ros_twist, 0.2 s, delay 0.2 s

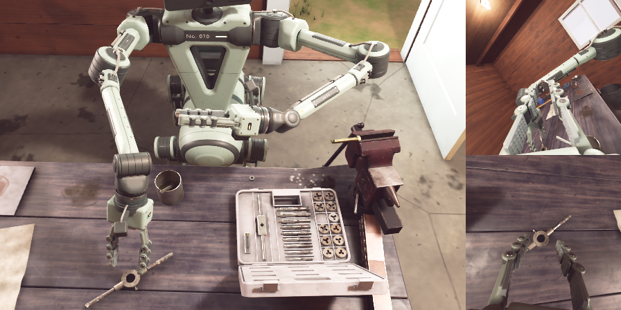R 842 -131 67, 45 -13 -88, -23 -97 3, 55. L 594 -7 279, 22 -94 25, -86 -31 -40, 23. Camera 1199 111 903, -63 -1 -78, -3 100 0

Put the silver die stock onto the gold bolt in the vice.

right_twist: {linear: {x: 0.035, y: 0.005, z: -0.089}, angular: {x: 0.00, y: 0.00, z: 0.00}}
right_gripper: {position: 0.055}
left_twist: {linear: {x: 0.000, y: -0.001, z: 0.000}, angular: {x: 0.00, y: 0.00, z: 0.00}}
left_gripper: {position: 0.000}
